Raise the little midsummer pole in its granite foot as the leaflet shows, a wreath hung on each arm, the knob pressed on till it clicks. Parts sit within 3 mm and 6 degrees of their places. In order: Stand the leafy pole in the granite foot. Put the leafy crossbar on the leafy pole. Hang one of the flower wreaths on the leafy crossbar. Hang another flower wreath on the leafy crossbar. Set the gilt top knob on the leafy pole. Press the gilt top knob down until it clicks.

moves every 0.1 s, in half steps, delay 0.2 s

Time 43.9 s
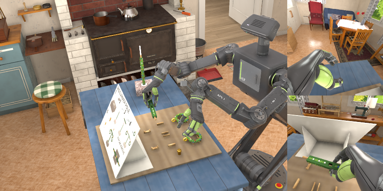C533 R487754614507584447401500487008t516531624i515563625m507545563r490543556l478542551e539754700 L523736533436573476463498593046t515484625i524422626m506422625r490460566l479461559e608741551

R475434580500502500500
R477436581
R477434581
R477434581
R477434581500502500500
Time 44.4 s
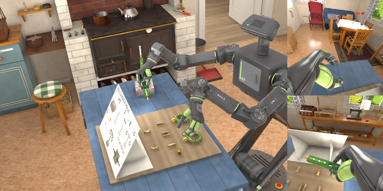C533 R480737635506584447401500488008t516531624i515563625m507545563r490543556l478542551e538746710 L523736533436573476463498593046t515484625i524422626m506422625r490460566l479461559e608741551

R477434581e502452525
R477434581
R477434581500502500500
R479436579
R482440584499502502500
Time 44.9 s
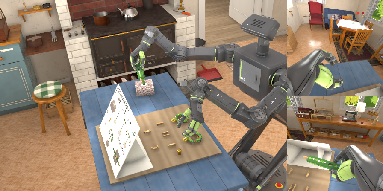C533 R473720658506584446401500489008t516531624i515563625m507545563r490543556l478542551e538734717 L523736533436573476463498593046t515484625i524422626m506422625r490460566l479461559e608741551

R489448590 L504498499
R499462597500502500500
R509476600500502500500
R514486603
R518492604500502500500
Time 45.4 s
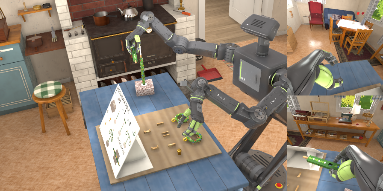C533 R468706681506584446400500490008t516531624i515563625m507545563r490543556l478542551e540721722 L523736533436573476463498593046t515484625i524422626m506422625r490460566l479461559e608741551

R520494603500502500500
R519496600500502500500
R519504594
R518514581
R513524553
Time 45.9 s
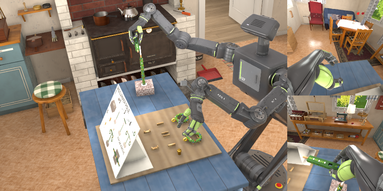C533 R472704710504583445400500492008t516531624i515563625m507545563r490543556l478542551e545719734 L523736533436573476463498593046t515484625i524422626m506422625r490460566l479461559e608741551

R506528524
R503518505
R504504499
hold
hold
